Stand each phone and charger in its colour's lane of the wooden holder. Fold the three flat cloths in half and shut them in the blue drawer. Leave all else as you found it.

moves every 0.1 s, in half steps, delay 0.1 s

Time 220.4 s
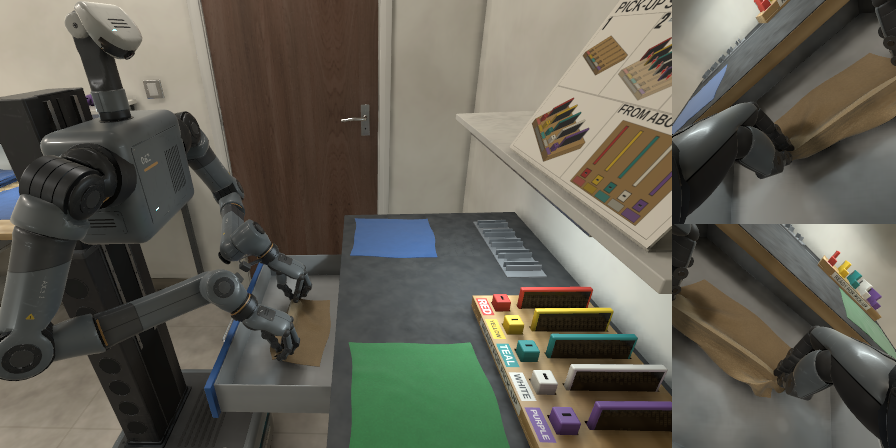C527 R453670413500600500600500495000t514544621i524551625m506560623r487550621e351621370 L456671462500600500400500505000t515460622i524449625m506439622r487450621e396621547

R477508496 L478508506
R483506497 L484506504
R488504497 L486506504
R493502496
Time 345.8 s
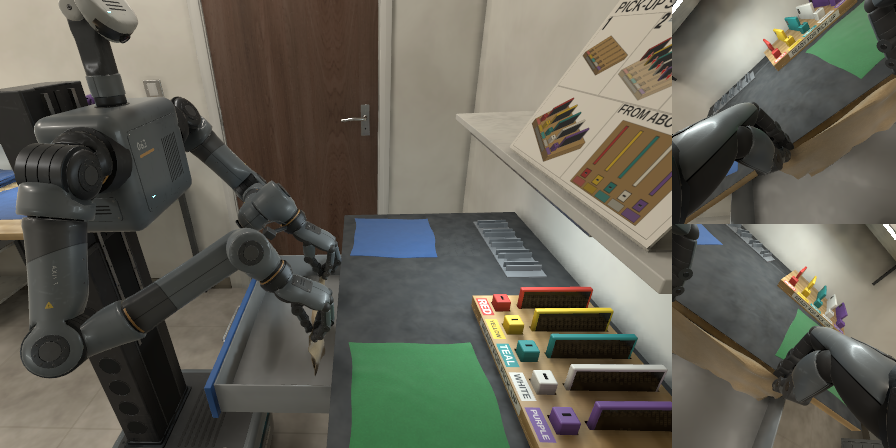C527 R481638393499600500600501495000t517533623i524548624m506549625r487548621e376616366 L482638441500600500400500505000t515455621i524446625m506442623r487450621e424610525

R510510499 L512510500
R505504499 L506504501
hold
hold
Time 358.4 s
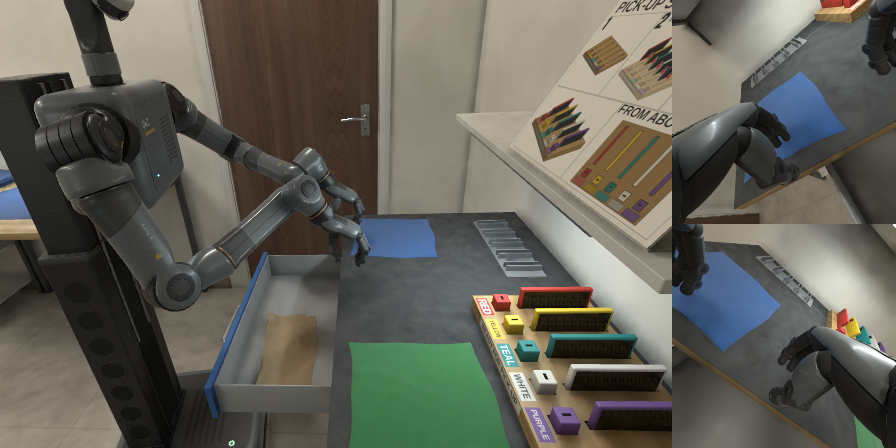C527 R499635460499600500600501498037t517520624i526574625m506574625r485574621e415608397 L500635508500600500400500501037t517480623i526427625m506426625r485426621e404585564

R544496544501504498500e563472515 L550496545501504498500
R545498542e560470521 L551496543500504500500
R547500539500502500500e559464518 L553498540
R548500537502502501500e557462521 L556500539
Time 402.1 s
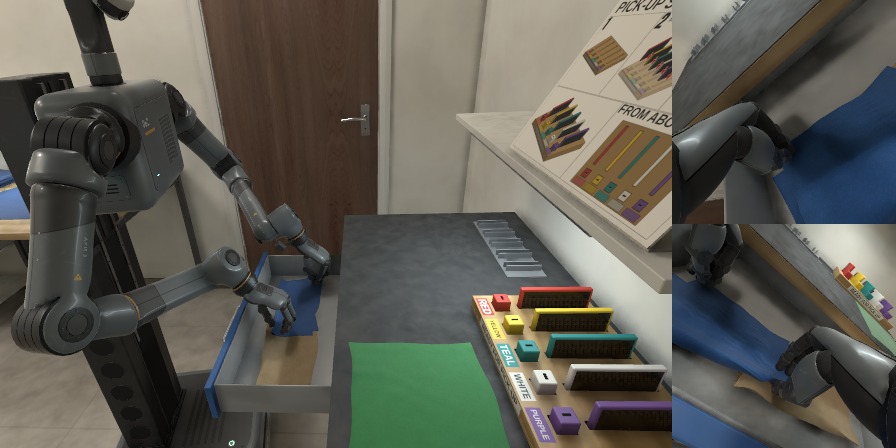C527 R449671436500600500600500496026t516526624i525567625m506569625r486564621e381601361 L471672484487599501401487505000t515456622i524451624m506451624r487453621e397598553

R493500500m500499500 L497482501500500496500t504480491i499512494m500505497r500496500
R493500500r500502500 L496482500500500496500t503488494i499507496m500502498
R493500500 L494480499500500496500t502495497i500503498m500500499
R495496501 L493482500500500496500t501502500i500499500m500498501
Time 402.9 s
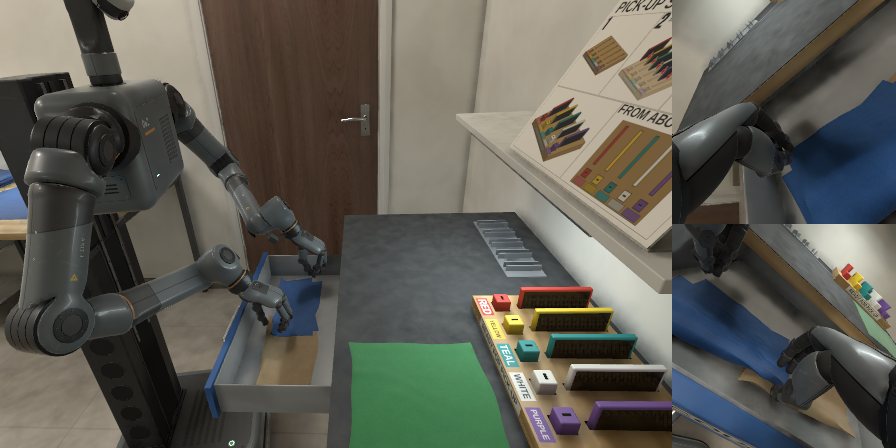C527 R447668436500600500600500496028t517525624i526569625m506569625r485569621e380600359 L469664484494600500400494505000t516459622i524448625m506449625r487449621e394597556

R500474500 L493484500500500493500i500501500
R499472502 L495484501500500493500m500501499
R500474500 L496486500
R500484500 L497492501499500497500t501499500i500502499
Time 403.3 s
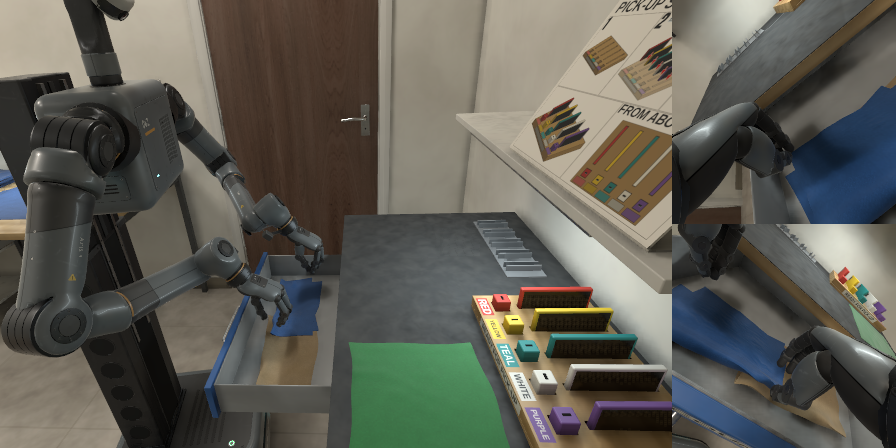C527 R447663437500600500600500496028t517525624i526569625m506569625r485569621e380600359 L468661484499600500400499505000t515459622i524448625m506449625r487449621e391597558

hold
hold
hold
R507490500t500494500i500505500m500506500r499506500 L503492499t501501500i500499500m500499500r500498500
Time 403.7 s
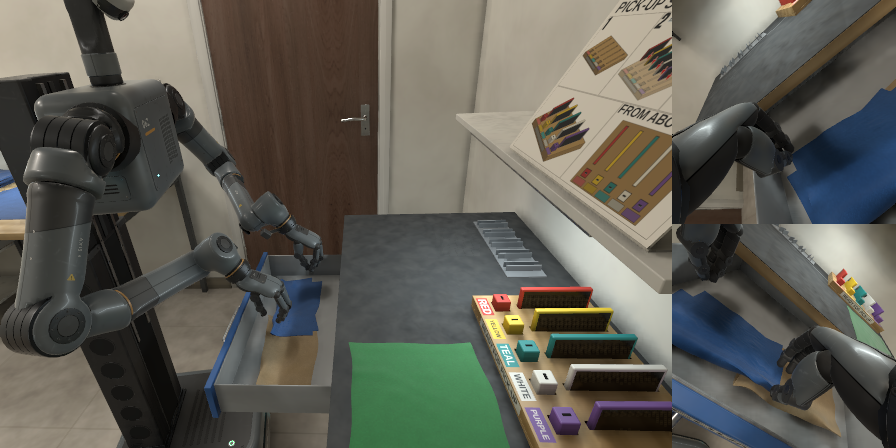C527 R447661437500600500600500496028t517525624i526569625m506569625r485569621e380600359 L468660484500600499400500505000t516459622i524449625m506449624r487449621e391597558

R515478497 L505484499t500509501i501490501m500492500r499489501e511492504
R524466498 L507474500t500519501i502481501m500482500r499484501
R531458499i500502500 L507468500502500501500t500521501i502481501m500479501r498481500
R535456499 L509464501i501484499m500485500r499489499
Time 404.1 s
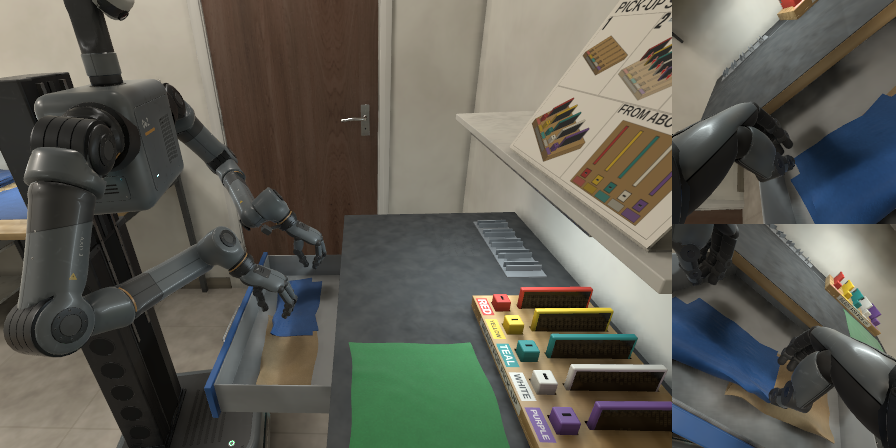C527 R451656436500600500600500496039t517519624i526574625m506575625r485575621e382599358 L469656484500600500400500505017t516471623i525436625m506438624r486437622e392595559

R536456498e531500499 L509464501t501507500i501492499m500491500r499491499
R538460499500498500500 L512466500500498500500
R542464499500496500500 L513466501500496500500i500499500
R548470500500492500500 L516466500501494498500
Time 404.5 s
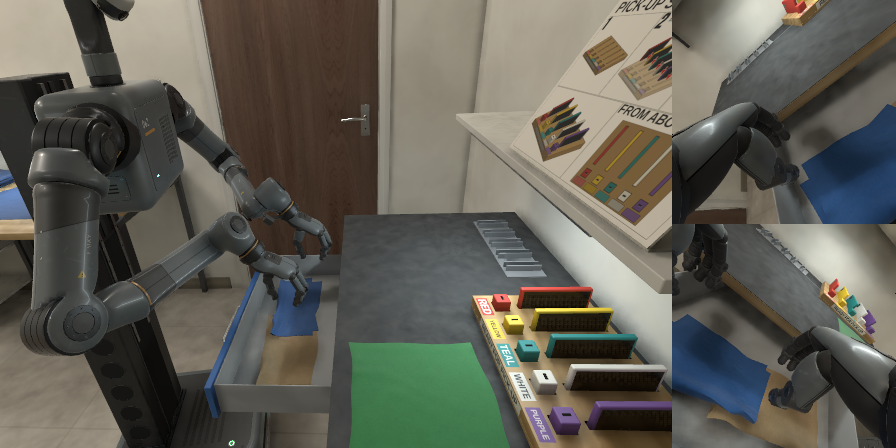C527 R460646436500600500600500497040t517519623i526575625m506575625r485575621e389599358 L472648484500600500400500503040t517482623i526425625m506425625r485425621e395594560

R550476501500490500500 L518470501500492500500
R553480501500488500500 L519474499500488500500
R553482501500488500500 L520478502500486500500
R553482501500488500500 L520482502500486500500
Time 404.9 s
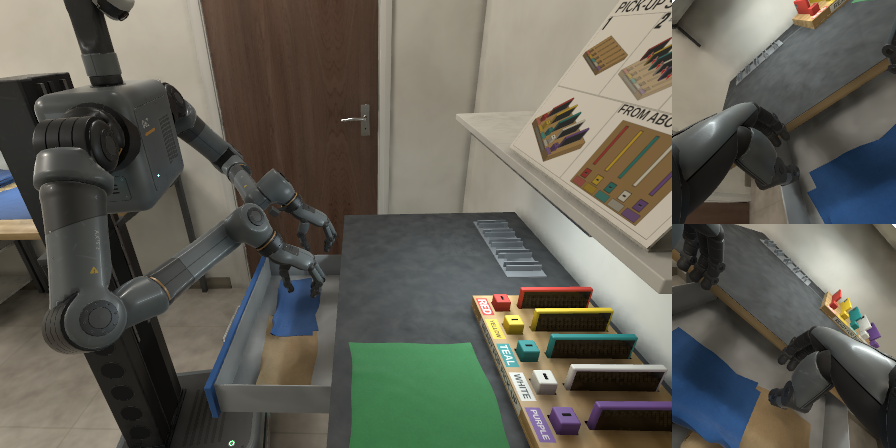C527 R471642436500600500600500505040t517519623i526575625m506575625r485575621e397598358 L476642485500600500400500495040t517482623i526425625m506425625r485425621e398594557

R552484502500488500500e542486499 L518484501500488500500
R552482502501488498500e542484499 L519484504500488500500
R548484500501490498500 L517484503500488500500
R542486499500490500500 L515486502500490500500
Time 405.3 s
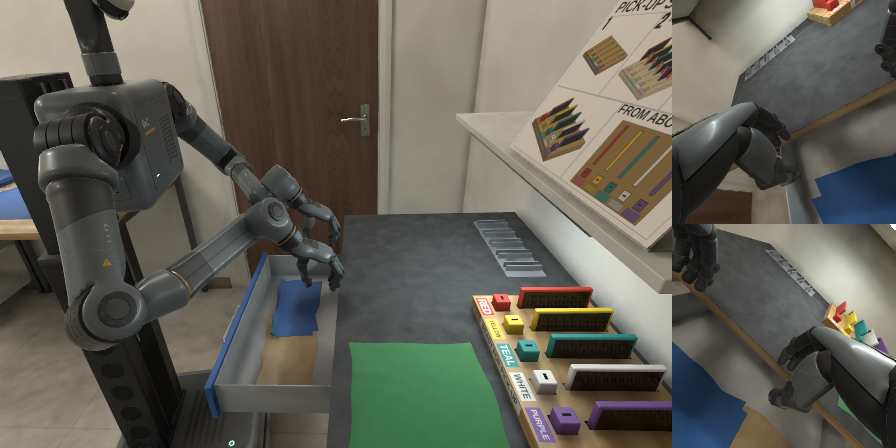C527 R482639437500600500599500514040t517519623i526575625m506575625r485575621e406596358 L480639485500600500401500486040t517482623i526425625m506425625r485425621e401595555

R535488499500492500500 L512488503501492498500
R525490501500494500500 L509492501501492498500
R518492501501496498500 L506494501
L504496500500498500500
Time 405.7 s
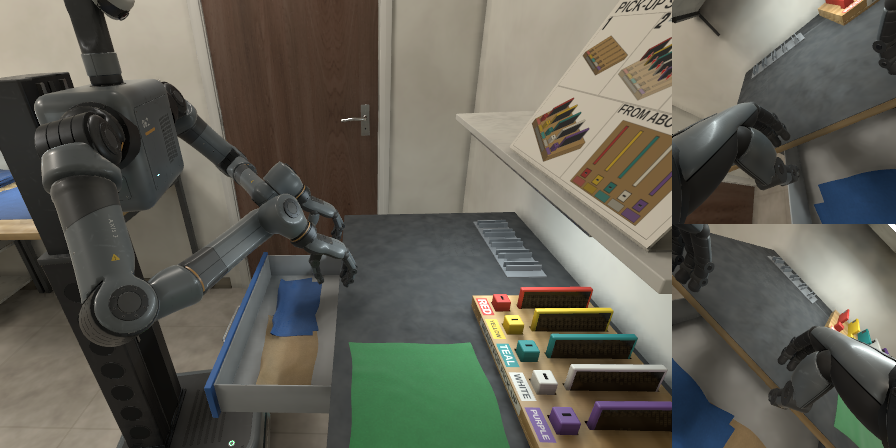C527 R488637437500600500598500519040t517519623i526575625m506575625r485575621e410594359 L482637486500600500402500481040t517482623i526425625m506425625r485425621e403595553

R503500499
R500500500
hold
B500500499
B501500492
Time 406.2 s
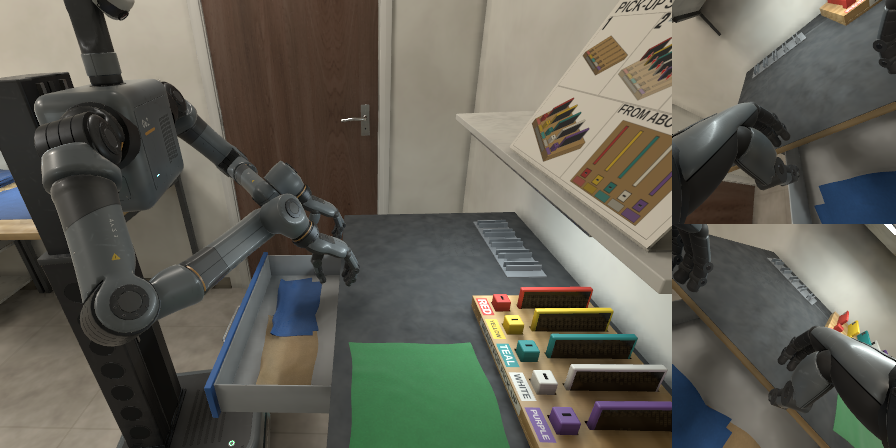C527 R488637436500600500598500519040t517519623i526575625m506575625r485575621e410594359 L482637486500600500402500480040t517482623i526425625m506425625r485425621e403595553

B503500478
B505500460
R502500497 B507500445
L500500496 B508500435
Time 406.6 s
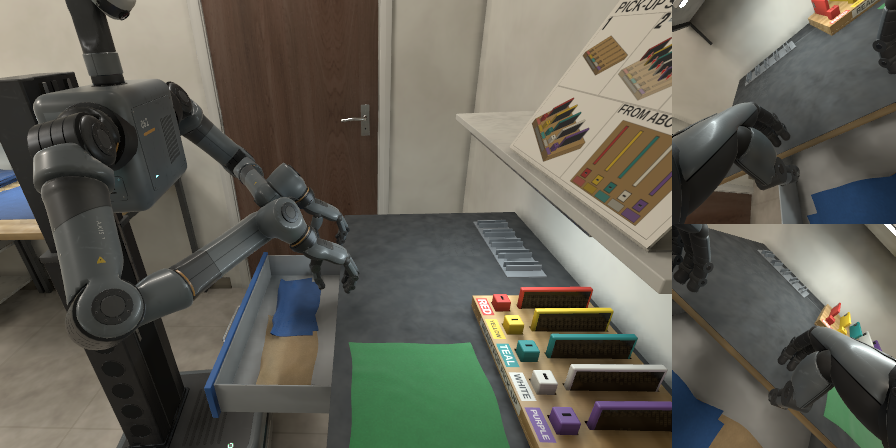C527 R488636424500600500600500509040t517519623i526575625m506575625r485575621e402594355 L486637474500600500400500490040t517482623i526425625m506425625r485425621e414595548

R499500497 L500500496 B509499430
R498500499 B509499429
R498500499 B508499431
B507499437
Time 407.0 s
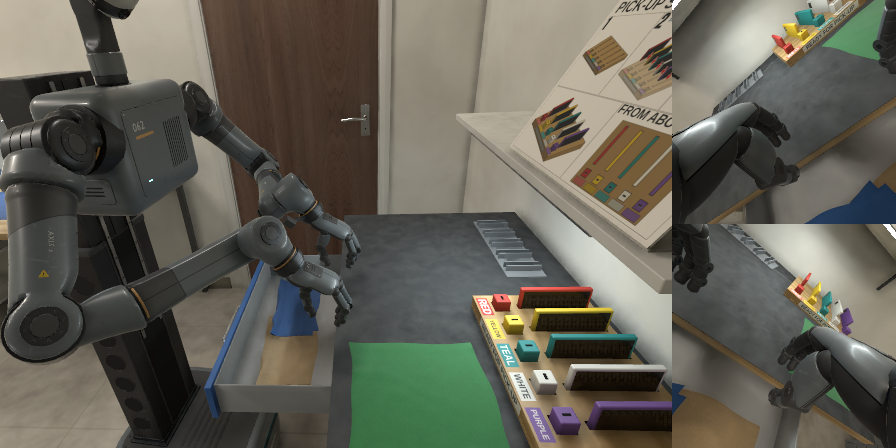C527 R482637398500600500599500488040t517519623i526575625m506575625r485575621e383594348 L491637447500600500401500511040t517482623i526425625m506425625r485425621e436596535

B507499446
B506500459
R501500503 L501500503 B504500473
hold
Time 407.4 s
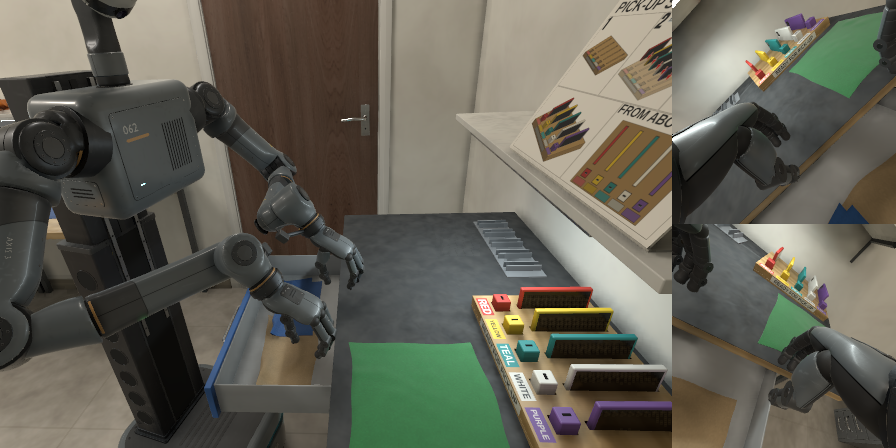C527 R476637383500600500597500476040t517519623i526575625m506575625r485575621e373594346 L491637431500600500403500524040t517482623i526425625m506425625r485425621e447596526

R501498505 L500498504
hold
L499500502
hold
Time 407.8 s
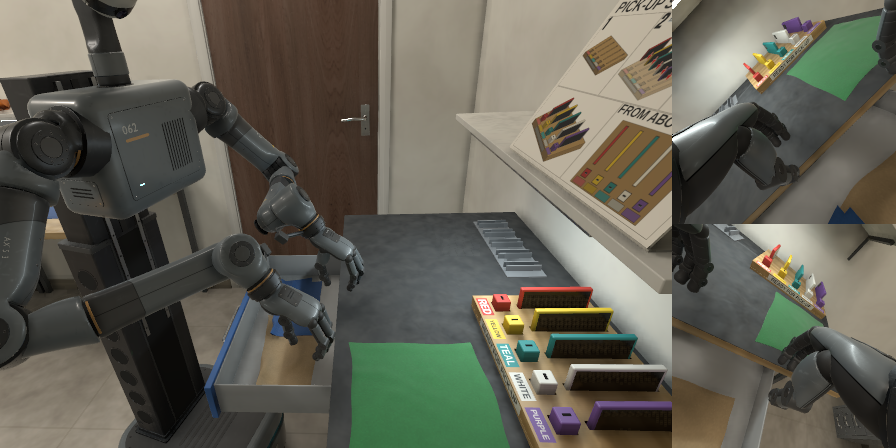C527 R476636383500600500597500475040t517519623i526575625m506575625r485575621e372594347 L491636430500600500403500524040t517482623i526425625m506425625r485425621e449595525

hold
hold
hold
R508498491500498500500 L505498491500498500500
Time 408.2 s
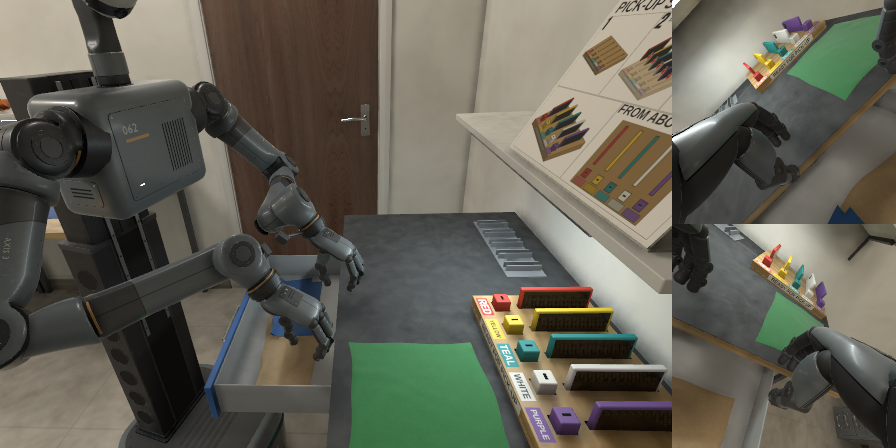C527 R476637383500600500597500475040t517519623i526575625m506575625r485575621e372594347 L491637430500600500403500524040t517482623i526425625m506425625r485425621e448595525

R519498479500496500500 L514498480500496500500
R530498464500494500500 L522496466500494500500
R539498453500492500500 L529498457500492500500
R546494448500490500500 L532496452500492500500
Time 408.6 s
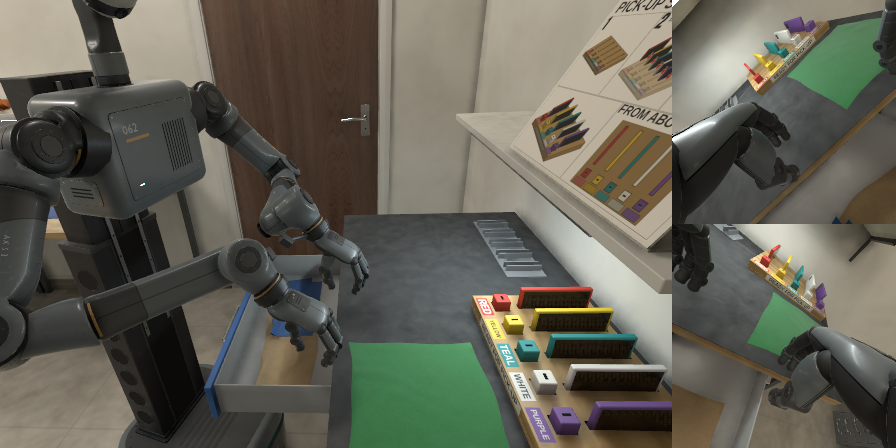C527 R482636376500600500598500479040t517519623i526575625m506575625r485575621e375592344 L496636424500600500402500520040t517482623i526425625m506425625r485425621e451596517

R547494446500490500500 L533496450500490500500
R548494445500490500500 L534494448500490500500
R548496445501490498500 L534494448498490499500
R549496443499490497500 L536494449498490499500
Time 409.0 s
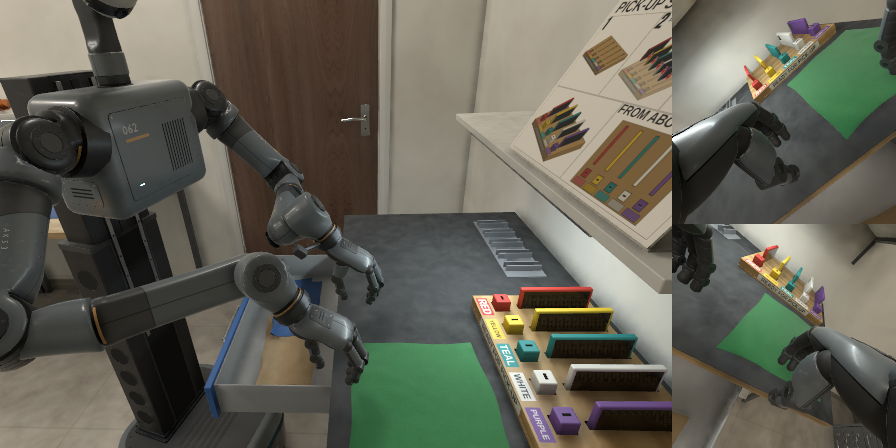C527 R492635364500600501599500487040t517519623i526575625m506575625r485575621e381587341 L503635413500600500401500513040t517482623i526425625m506425625r485425621e455595503

R548494445498492499500 L536496449500490500500e519482439
R550494446498492499500 L536496449500492500500e519478439
R551498448500492500500 L537498452498494499500e512478443
R552500449 L539502453498494499500e508476442
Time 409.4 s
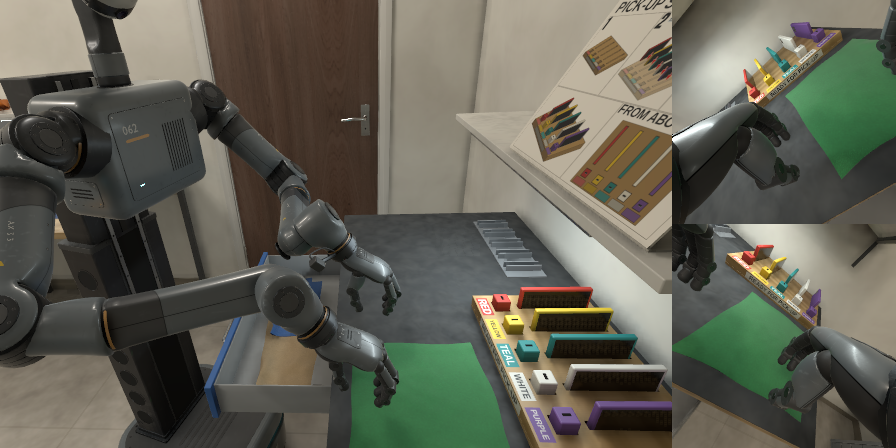C527 R503635353500600500600500494040t517519623i526575625m506575625r485575621e390583340 L511635402500600500400500507040t517482623i526425625m506425625r485425621e458591490

R553502452498498499500 L540504454
R556506456498498499500 L541504457
R554506459 L542506460498498499500
R551504465501500498500 L538506462
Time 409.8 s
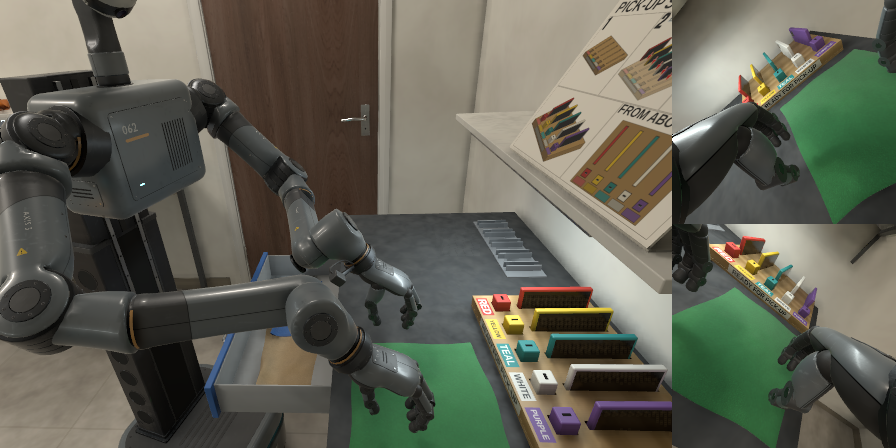C527 R514636344499600500600501495040t517519623i526575625m506575625r485575621e398580342 L519636393500600500400500505040t517482623i526425625m506425625r485425621e459587480

R544506468 L533506466
R539506472 L529508473
R532510477 L523512481
R522516485 L516516488
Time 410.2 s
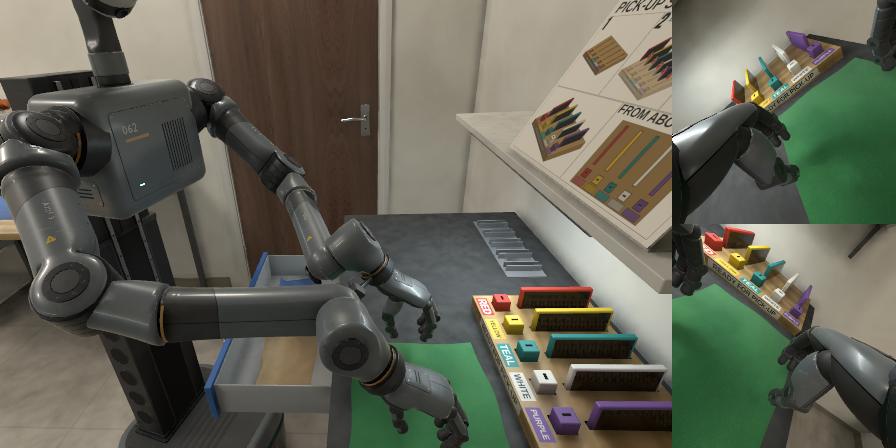C527 R523637337500600501600500495040t517519623i526575625m506575625r485575621e409577346 L526638387500600500400500505040t517482623i526425625m506425625r485425621e459580469

R513520494 L510520494
R506518497 L505516499
R504514500 L502512501
R501508498
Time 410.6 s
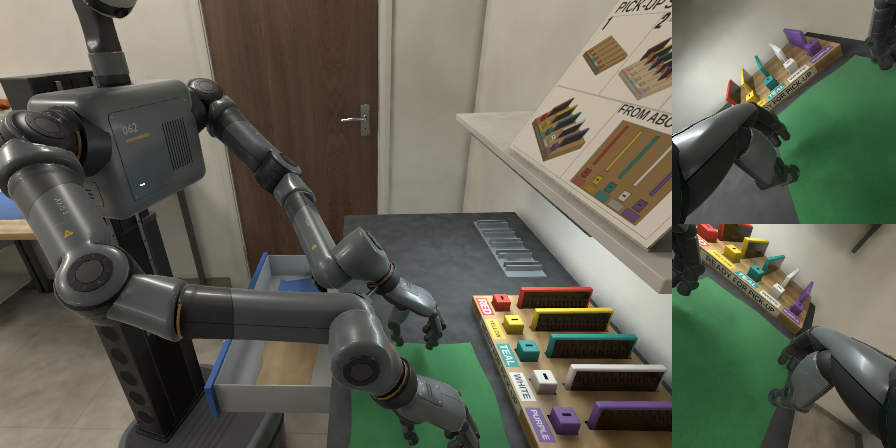C527 R526641335500600500600500495040t517519623i526575625m506575625r485575621e415576350 L528642385500600500400500505040t517482623i526425625m506425625r485425621e457578464

hold
R500500500
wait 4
R501498503
L499500502
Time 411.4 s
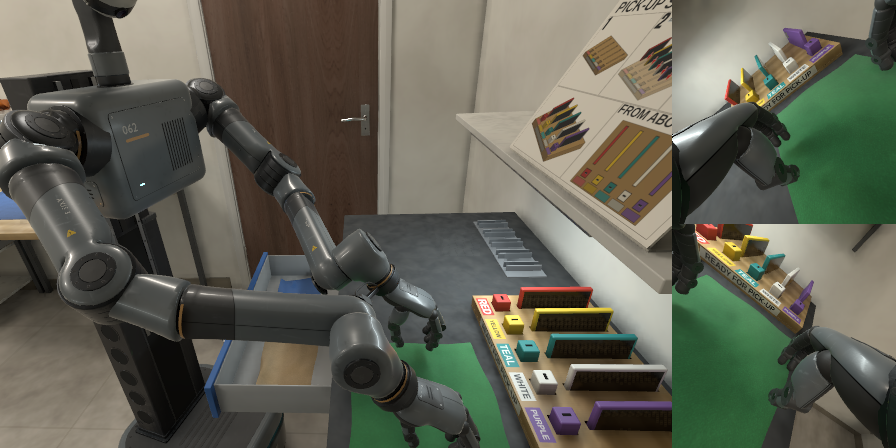C527 R526642336500600500600500495040t517519623i526575625m506575625r485575621e415577351 L528642386500600500400500505040t517482623i526425625m506425625r485425621e457579464

hold
R500500500
hold
R498502499 L500502500
R496506500 L497508501
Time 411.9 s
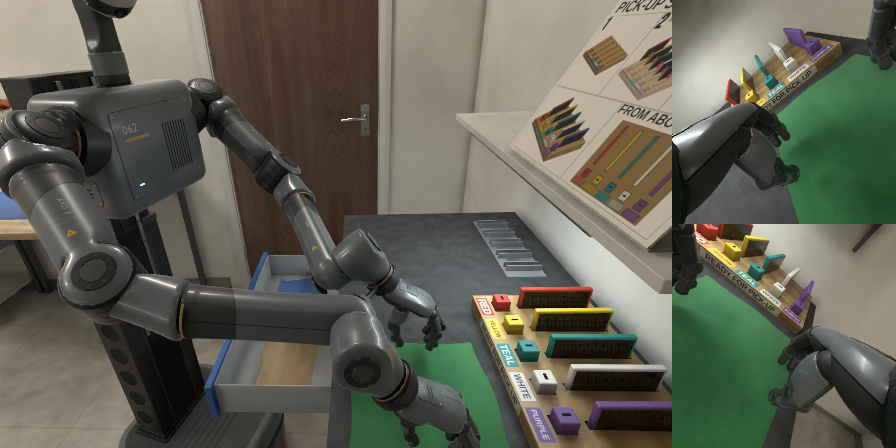C527 R526642336500600500600500495040t517519623i526575625m506575625r485575621e415577351 L528643386500600500400500505040t517482623i526425625m506425625r485425621e457579464

R495510501 L493510500
R493510500 L493512500
R492510502 L494510499
R493512500 L494512499
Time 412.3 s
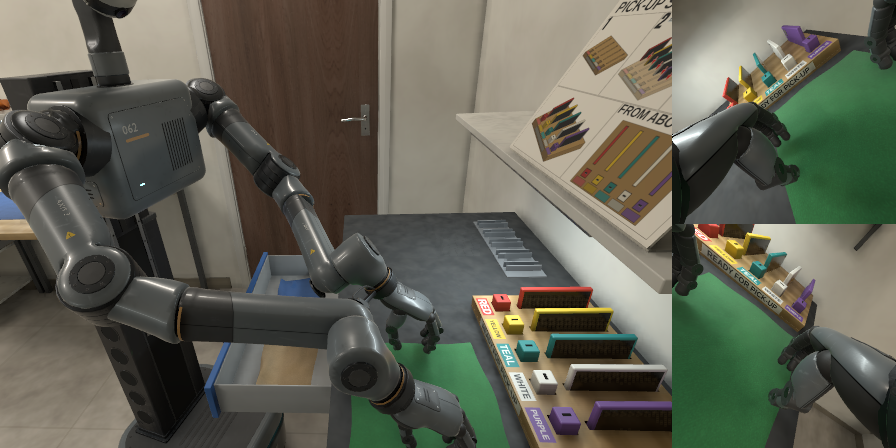C527 R525644336500600500600500495040t517519623i526575625m506575625r485575621e414578351 L527645386500600500400500505040t517482623i526425625m506425625r485425621e456580464

R495510501 L494508499
L497504501
hold
hold
hold
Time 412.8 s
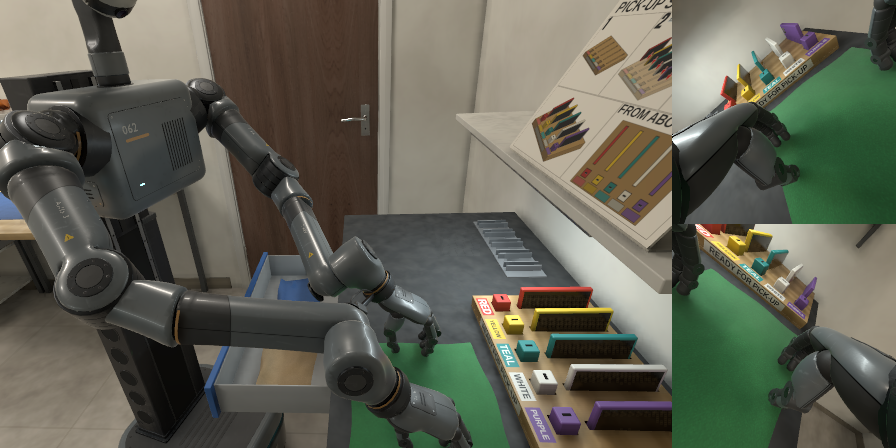C527 R524645336500600500600500495040t517519623i526575625m506575625r485575621e413578351 L526646386500600500400500505040t517482623i526425625m506425625r485425621e456580464

R500500500 L500502500
R500502500 L500504500
R500506500 L500506500
R500506500 L500506500
R500506500 L499508502
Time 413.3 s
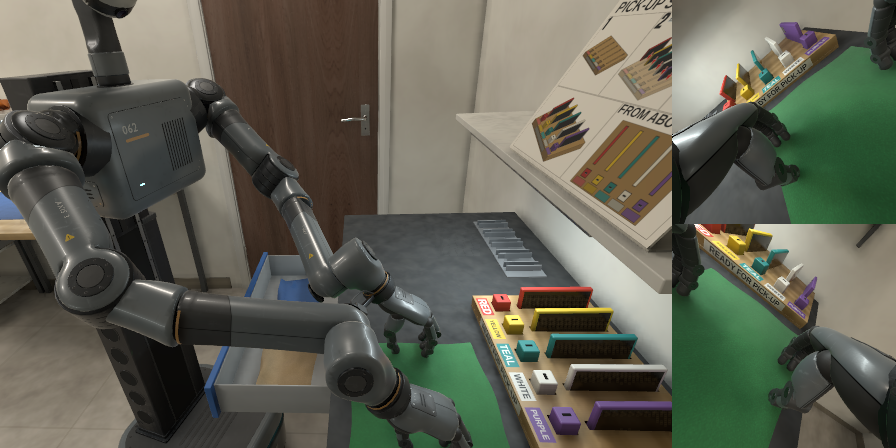C527 R524646336500600500600500495040t517519623i526575625m506575625r485575621e414579351 L526647386500600500400500505040t517482623i526425625m506425624r485425621e455580463

R500506500 L499510502
R500508500
R500510500 Lt500500501
hold
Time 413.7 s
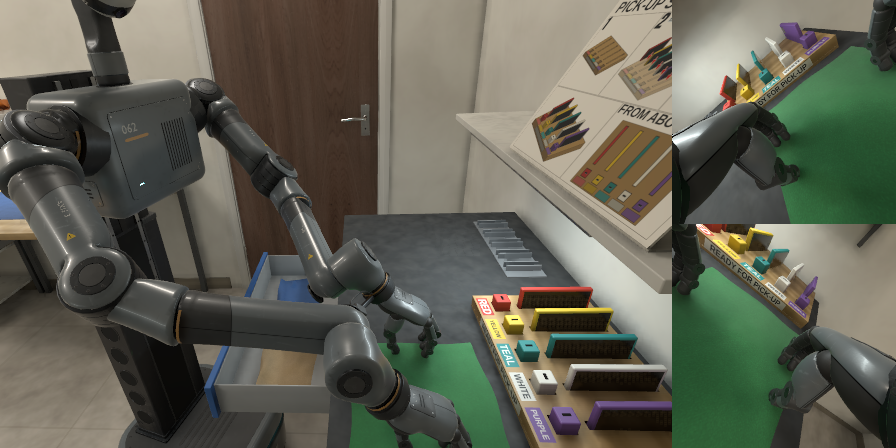C527 R524646336500600500600500495040t516519623i526575625m506575625r485575621e414579352 L526647386501600500400501505040t517481623i526425625m506425624r485425621e455580463

Lt500500501
R501510498 L502510501502500501500m500501500
hold
hold
Rt501503500i500497500m500497500r500497500 Lt500497500i500503500m500503500r500503500
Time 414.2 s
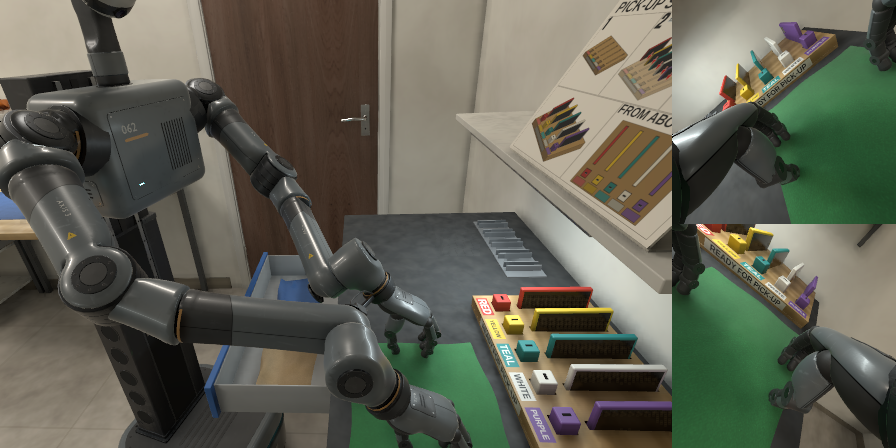C527 R524647336500600500600500495040t516519623i526575625m506575624r485575621e414579352 L526647386500600500400500505039t517481624i526425625m506425625r485425621e455580463

R500510500499500502500t500505500i500495500m500495500r500495500 Lt500495500i500505500m500505500r500505500
Rr500495500
Ri500495500m500495500r500495500 Lt500494500i500505500m500505500r500505500
Rt501505500i500495500m500495500r500495500 L502510501t500494500i500505500m500505500r500505500
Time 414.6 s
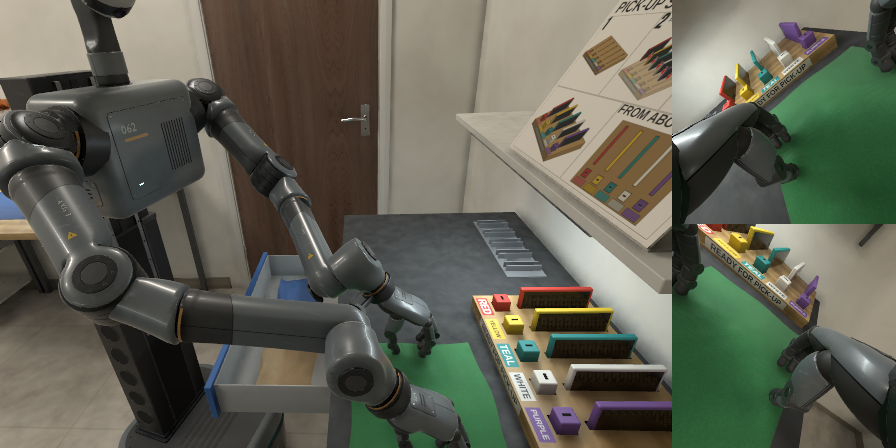C527 R524646336499600499600500495034t516520624i526570625m506571625r485570621e415579352 L526647385500600500400500505033t516479624i526430625m506429625r485430621e455580463

R503512499t501505500i500495500m500495500r500495500 L502510504t500497499i500505500m500505500r500505500
Rt501502500i500495500m500495500r500495500 Lt501499499i500505500m500505500r500505500
Rt501501500i500495500m500495500r500495500 L505510503i500505500m500505500r500505500
Ri500495500m500495500r500495500 Lt500499500i500505500m500505500r500505500
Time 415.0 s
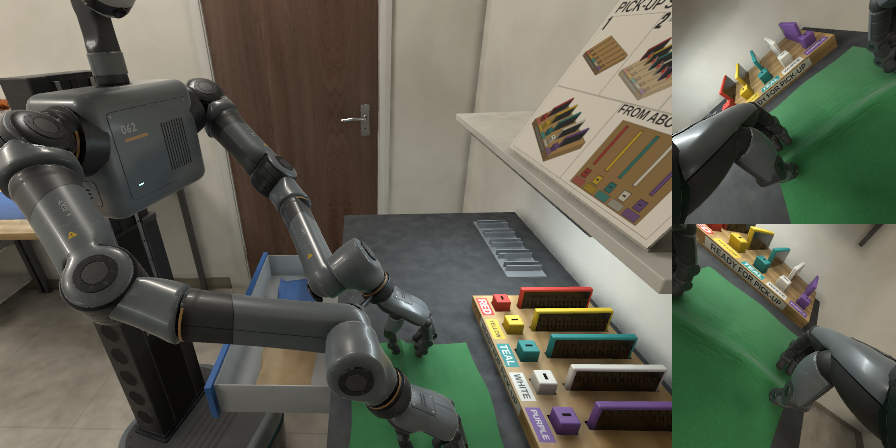C527 R524646336499600499600501495029t516519624i525564625m506565625r486564621e415578352 L526647386500600500400500505027t517479624i525436625m506435625r486436621e455580463

R501510498i500495500m500495500r500495500 Lt500499500i499505500m500505500r500505500
Ri500495500m500495500r500495500 L501510503i499506500m500505500r500505500
Ri500495500m500494500r500494500 Li499507500m500505500r500505500
R497512498i499495500m500494500r500494500 L499512502i500504499m500505500r500505500
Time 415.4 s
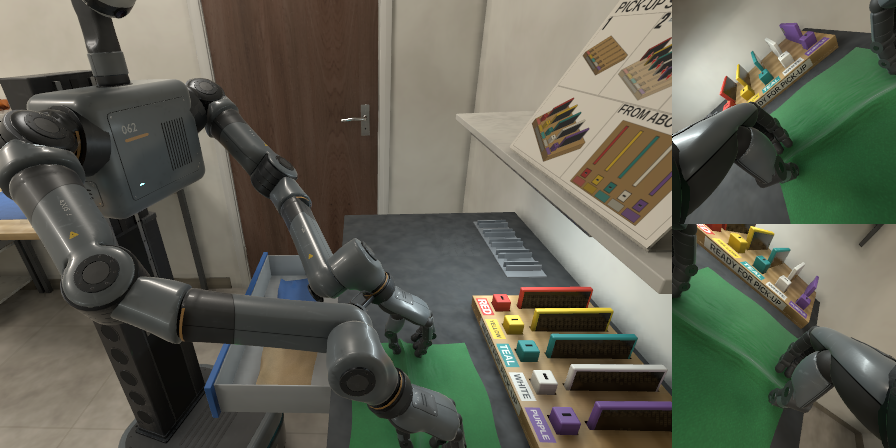C527 R524646336500600499600500495025t516518624i524558625m506560625r486558621e415578352 L526647386501600500400501505022t517479624i525439626m506440625r486442621e455580463

Ri499494500m500494500r501494500 L499512502i500502499m500506500r500505500
R497512498i499494500m500499500r501494500 Lm500506500r500505500
Ri499494499m500500499r501494500 L499510502m500506500r500505500
Rt501510498m500496498 Lt500491499i500505499m500502499r500503500
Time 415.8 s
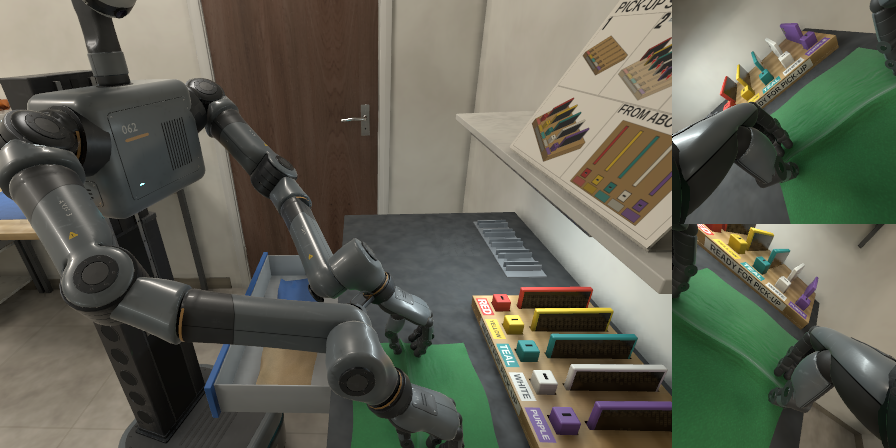C527 R524646336500600499600500496019t517519624i524551625m506558625r487551621e415578352 L526647386501600500400501505018t517478624i525441625m506446625r487448621e455580463

Rt502523495i499490495m500492497 Lt502478495i499512496m500505497
R498510499t503534490i499486493m500489496 Lt503467490i499518493m500508496r500501500
Rt504534488i499485492m500490496 Lt504468488i499517493m500509496r500501500
R501508498t503528489i499485493m500493497r500499500 L502508501i499514494m500508497r500502500
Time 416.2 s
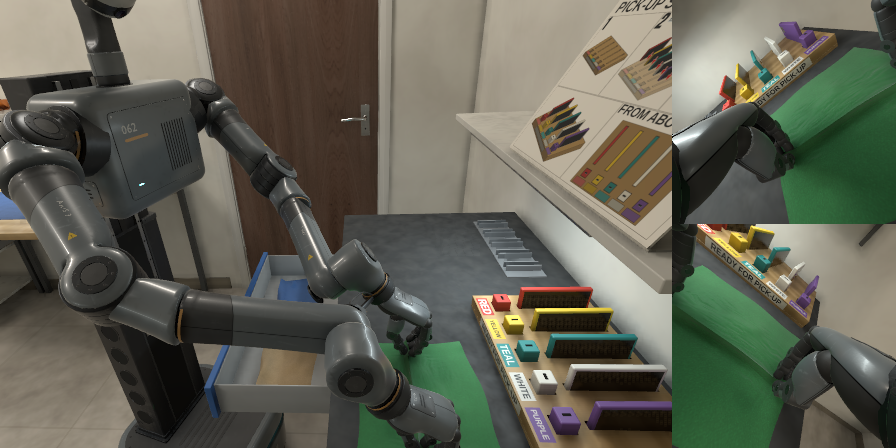C527 R524647336500600500600500495000t517532622i523547623m506550622r487548621e415579352 L526647386500600500400500505000t518464621i524448623m506449623r487450621e455580463

Rt503528488i499484492m500493497 Lt502475489i499516493m500509496r500503500
Rt504528488i499483491m500492497 Lt502474489i499517493m500510496
Rt504529488i499482491m500491497 Lt503474488i499518492m500510496
Lt503473488m500510496
